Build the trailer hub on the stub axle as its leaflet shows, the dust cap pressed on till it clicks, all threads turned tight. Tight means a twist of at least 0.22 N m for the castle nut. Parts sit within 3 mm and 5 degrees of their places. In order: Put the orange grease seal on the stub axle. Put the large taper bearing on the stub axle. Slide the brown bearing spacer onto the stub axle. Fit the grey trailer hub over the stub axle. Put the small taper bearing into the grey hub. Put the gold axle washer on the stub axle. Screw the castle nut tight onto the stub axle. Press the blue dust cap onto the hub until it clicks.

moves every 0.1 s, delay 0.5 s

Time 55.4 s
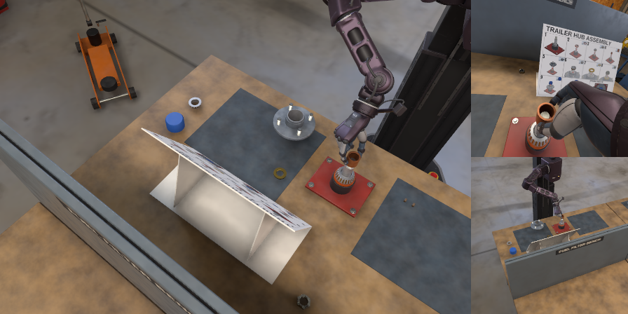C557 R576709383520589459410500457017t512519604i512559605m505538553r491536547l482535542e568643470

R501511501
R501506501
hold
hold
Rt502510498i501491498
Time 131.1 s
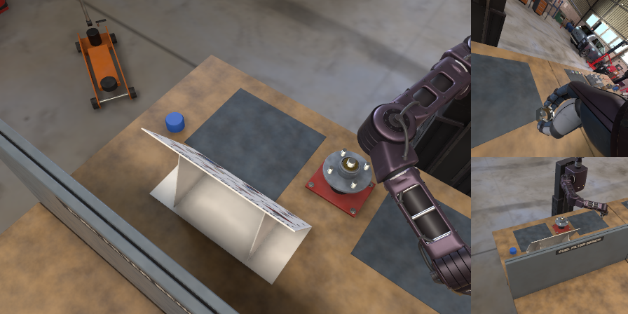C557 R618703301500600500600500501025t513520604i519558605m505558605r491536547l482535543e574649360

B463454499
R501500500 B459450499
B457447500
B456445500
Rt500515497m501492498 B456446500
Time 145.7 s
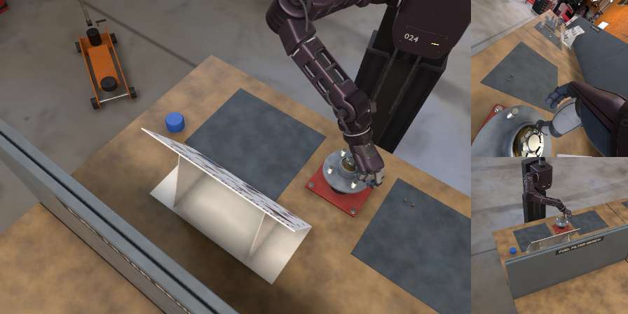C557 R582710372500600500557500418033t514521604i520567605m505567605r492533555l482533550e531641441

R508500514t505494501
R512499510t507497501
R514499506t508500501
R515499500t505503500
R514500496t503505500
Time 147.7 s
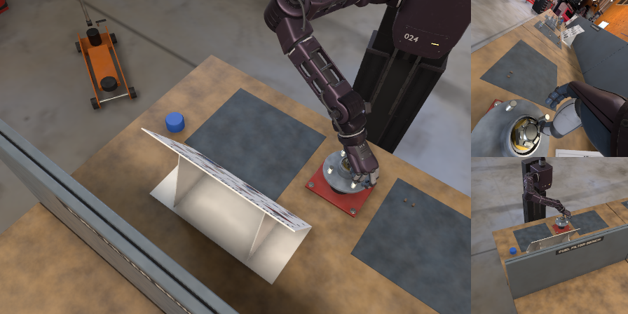C557 R579711373500600500557500418033t510521604i520567605m505567605r492533555l482533550e530641442

R499499513t509499500
R497500509t504502500
Rt501503500
hold
hold
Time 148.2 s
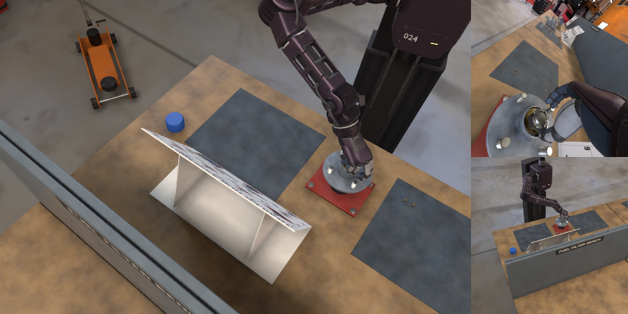C557 R577711379500600500557500418044t505510604i520567605m505567605r492533555l482533550e528641447

hold
hold
R501499500500487500500t500505500i500496501m500495500
R501499500500476500500
R501499499500479500500i500495500m500495500
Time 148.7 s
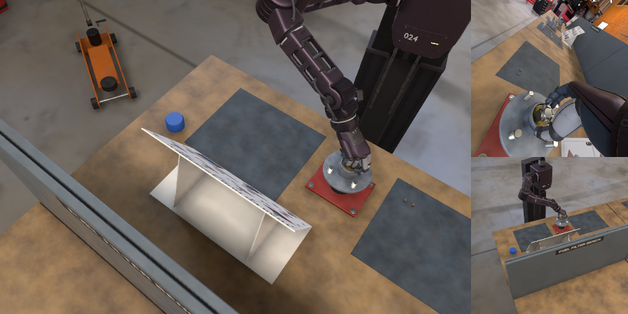C557 R576711382500600500557500418043t513511605i520567605m505567605r492533555l482533550e526641450

R501500500t500504500i500494500m500495500
Rt499504500i500494500m500495500
R501499501500499500500t499504500i500495500m500495500
Rt500504500i500500499m500500499
R500500501500502500500t500504499i500497499m500497499
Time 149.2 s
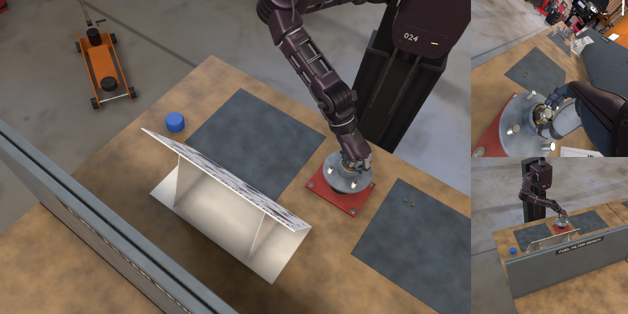C557 R577711382500600500571500430035t513516605i520563606m505563605r492533555l482533550e526641449

R500500501500512501500t501512497i499492498m500493498r500501498l500500499
R501500501500523501500t502519494i499487497m500488496r500500497l501500498
R502500501500529500500t502520494i499486497m499487496e499494503
R502499501500531500500t503520494r500500498l501500498
R502499501500532500500r500500498l500500498
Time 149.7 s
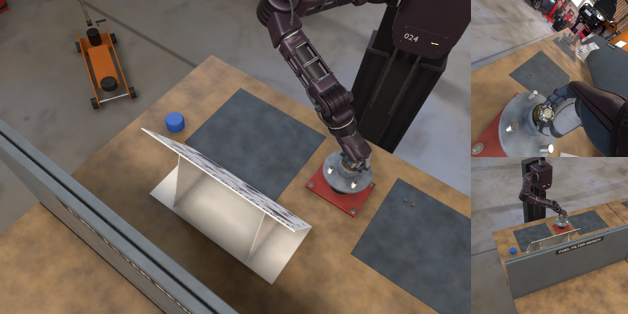C557 R576711382500600500575500433028t513519605i520560605m505560605r492533555l482533550e526643449

R502499501499532500500t507520493r500500498
R502499501499532500500t508520493i497487496r500500498l500500498
R502499500499532500500
R502499500500533500500t510520494i496487496m501492497r500500498l500501498
R502499500500531500500e510503483
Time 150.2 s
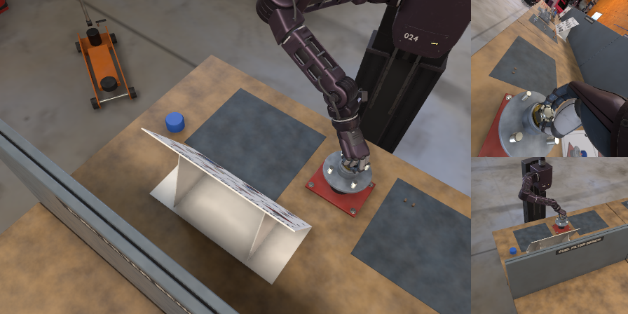C557 R576711382500600501543501410022t509522604i522557605m504556605r492534552l483533547e526641450

R503499500500521501500t512521493m500493497r500501498
hold
hold
Rt514521493r500501499l500501499
hold
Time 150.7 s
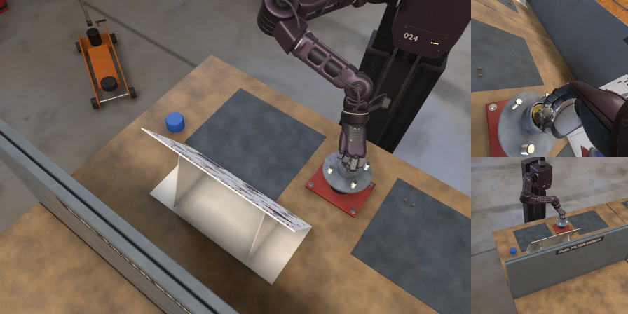C557 R576711382500600500492500400021t508522604i521557605m505555605r492534549l482534545e527647448

R503499500500506500500t515521493i497486496
R503499500500515500500
R503499500500518500500t516522493m500494498r499501499e507497488
hold
hold
hold
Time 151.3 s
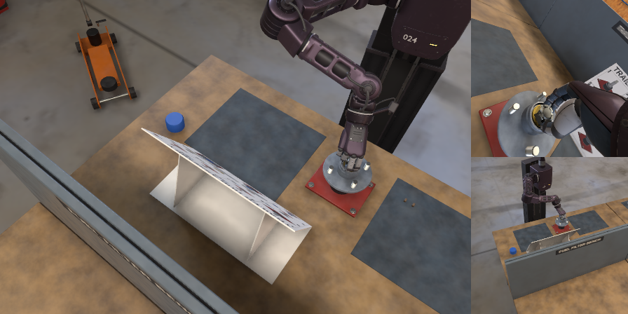C557 R576711382500600500480500402021t507522604i521557605m505555604r492535548l482535543e529647444

Rt512517495i498489497m500495498
Rt504506499i499496499m500498499e503493497
Rt500499500i500501500m500501500
R503499499500501500500t500497500i500503500m500503500e504491496
Rt501495500i500505500m500505500e503494497
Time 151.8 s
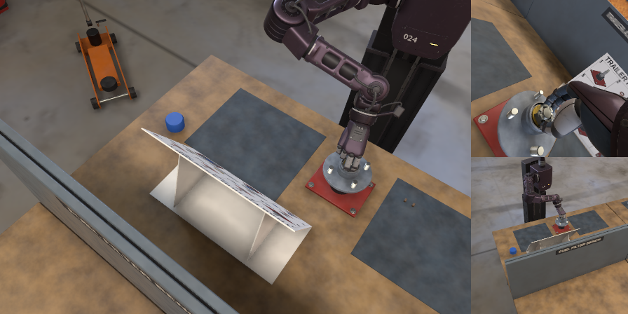C557 R576711382500600500463500407021t508522604i520557606m505555605r491536547l482535543e531646441

Rt505485500i499515500m500517500r500499503l501498502
Rt507484500i499512500m500514501l501498503
R501499501500498500500t505490500r500498506l500499504
R501499501500487500500t502498500
R501500501500475500500r500500503l500500502
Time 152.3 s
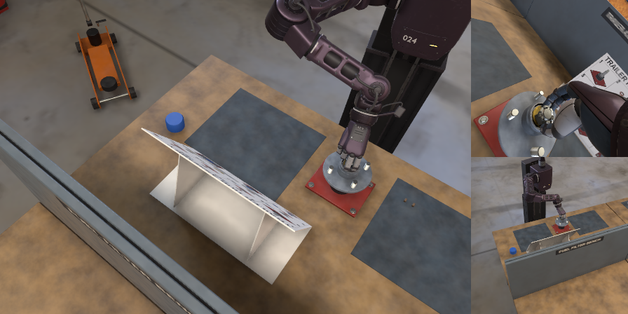C557 R576711382500600500463500407027t506519604i521559606m505557605r491536547l482535543e532644440

R500500501500468500500r500500502
R500499501500468500500l501500501
R501499500499478500500r500500502l500500501
Rl500500501
R502500500500498500500l500500501
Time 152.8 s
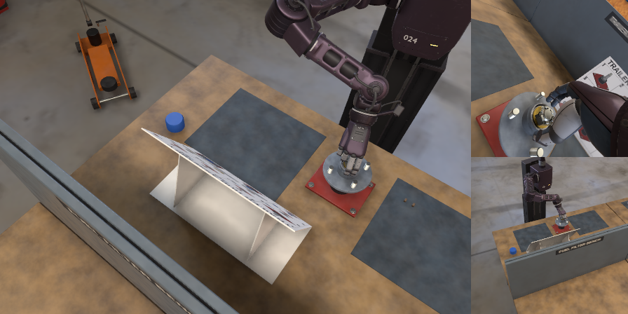C557 R577711382500600500472500404054t512505604i520572606m505572606r491534553l482533547e531643441

hold
Rl501500501
hold
R500494501t500491501i500510500m501510500
R499486502
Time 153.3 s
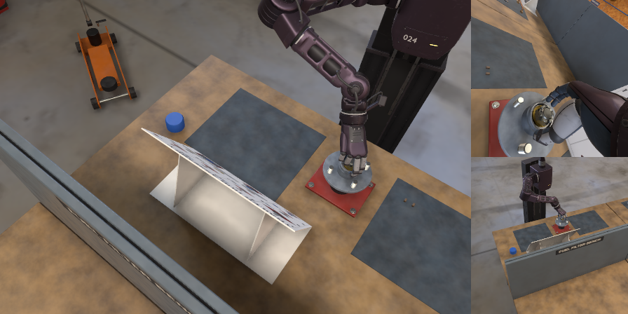C557 R576711382500600500508500400053t512506604i520572606m505572606r491534555l482533549e527642447

R491481506500501500500t500493500
R477482513499503500500
R468488517498508498500
R468494518497514497500
R470499516496519497500
R471502516496520497500
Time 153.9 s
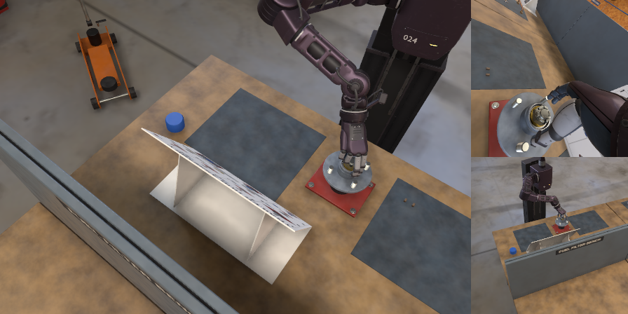C557 R576708382500600500508500400070t512498605i520581606m506580606r491534555l482533550e527640448

R468505518496520496500e492511534
R464506520496520496500e493510537
R461507522496520497500e494510540
R459508522496520497500
R458508522496520497500
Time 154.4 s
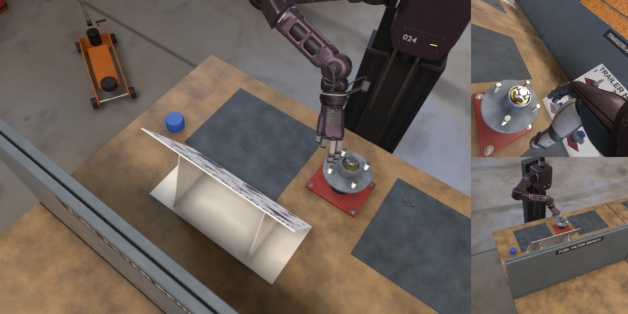C557 R561704390503600495488495401072t512497605i520582606m506581606r491534555l482533550e521641463

R458508523495520496500
R457508523495521496500
R458509523496520497500
R458509523496520497500
R458509522496520497500
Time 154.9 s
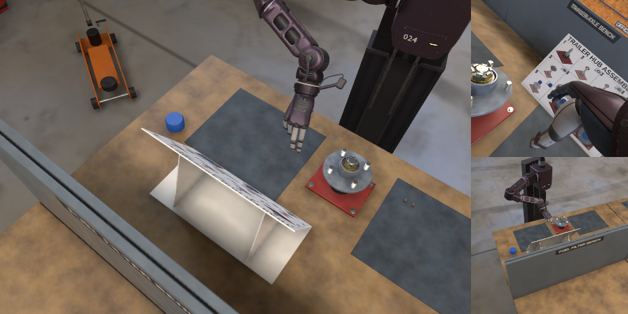C557 R543707399507599486456491411072t512497605i520582606m506581606r491534555l482533550e518646481

R458508522496520497500
R458508522496520497500
R458509523496520496500
R458509523496520496500
R457509523496521497500
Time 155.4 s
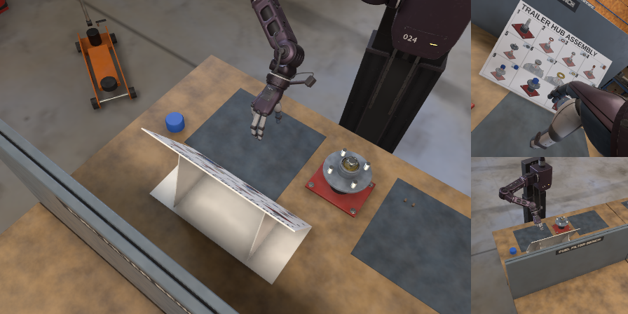C557 R522711410507597476428488431072t512497605i520582606m506581606r491534555l482533550e519651498

R458508522495521497500
R458508522496520497500
R458508523496520497500
R458508523496520497500
R459509522496520497500
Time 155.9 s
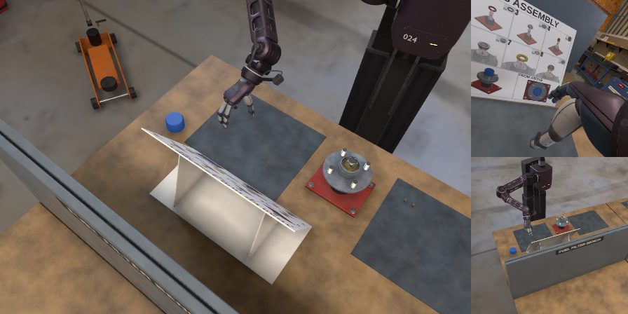C557 R501716421504595468409490460072t512497605i520582606m506581606r491534555l482533550e522652508

R458508522496520496500
R458508522496520497500
R460507521496519497500
R464507519496518498500
R473505514497514498500
